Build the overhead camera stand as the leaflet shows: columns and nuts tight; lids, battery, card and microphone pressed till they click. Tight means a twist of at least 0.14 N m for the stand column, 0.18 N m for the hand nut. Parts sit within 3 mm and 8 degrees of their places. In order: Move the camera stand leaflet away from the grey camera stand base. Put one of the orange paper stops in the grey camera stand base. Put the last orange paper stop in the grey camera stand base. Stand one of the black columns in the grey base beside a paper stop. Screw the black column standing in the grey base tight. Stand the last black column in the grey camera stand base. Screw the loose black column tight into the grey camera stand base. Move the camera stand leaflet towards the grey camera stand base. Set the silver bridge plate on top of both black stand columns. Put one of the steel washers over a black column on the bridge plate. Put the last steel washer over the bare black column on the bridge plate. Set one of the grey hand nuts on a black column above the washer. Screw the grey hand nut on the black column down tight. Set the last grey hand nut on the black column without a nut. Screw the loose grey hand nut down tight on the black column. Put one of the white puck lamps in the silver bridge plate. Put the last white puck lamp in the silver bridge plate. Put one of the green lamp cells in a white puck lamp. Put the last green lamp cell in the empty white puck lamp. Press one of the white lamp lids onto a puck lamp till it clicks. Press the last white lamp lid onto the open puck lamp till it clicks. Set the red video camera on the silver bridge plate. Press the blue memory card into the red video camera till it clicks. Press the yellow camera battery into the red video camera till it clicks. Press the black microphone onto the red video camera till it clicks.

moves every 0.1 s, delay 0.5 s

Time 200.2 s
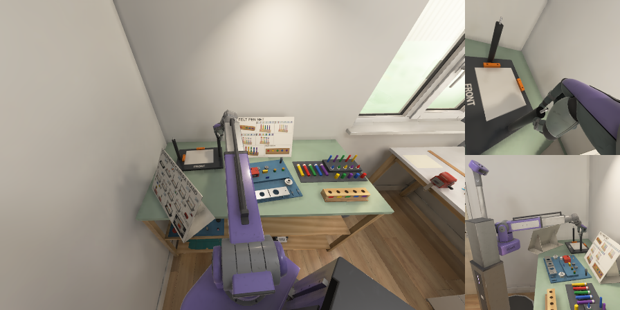C544 R481663464500600500437500578005t515531622i516565622m506535580r492531574l482532565e503614419 E451544

Rt493509500i506492500
Rt503511499i499490498
Rt510513498i494487497
Rt511514497i493487496
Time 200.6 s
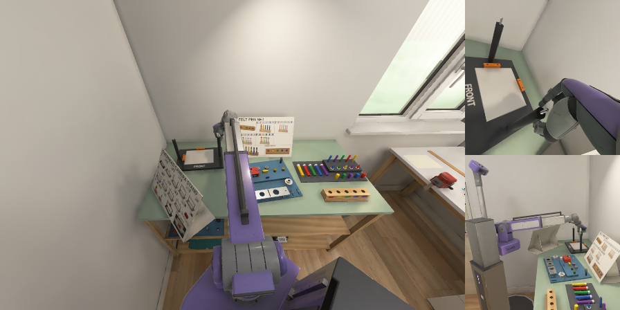C543 R476659464500600500437500578009t510528621i521570622m506535580r492531574l482532565e498610420 E451544

Rt512510498i495491498
Rt512510497i495492497
Rt513510496i495492496
Rt513511495i494491496
